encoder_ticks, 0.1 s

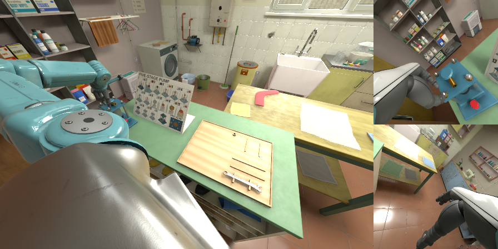R joints 94 102 -82 129 -110 70 -135, 371 -450 1142, 0 0 -100, 97 -24 0, 96, tips 15 -12 123, 21 106 124, 4 106 125. L joints 75 124 -94 93 61 -69 95, 81 777 1061, 0 0 -100, 41 -91 0, 10, tips 15 -29 124, 15 -65 125, 7 -44 74. Torso joints 399. Base. Head 53 45. Camera 89 65 1458, 43 57 -70, 80 -60 0
3115,3208,1120,3518,797,2839,511,96,15,-12,123,21,106,124,4,106,125,2902,3460,984,3102,2739,1262,3126,10,15,-29,124,15,-65,125,7,-44,74,399,0,0,2048,2649,2556

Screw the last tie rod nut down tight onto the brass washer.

3115,3208,1120,3518,797,2839,511,96,15,-12,123,21,106,124,4,106,125,2902,3460,983,3102,2739,1262,3127,28,15,-12,126,14,-84,127,7,-44,74,399,0,0,2048,2649,2556
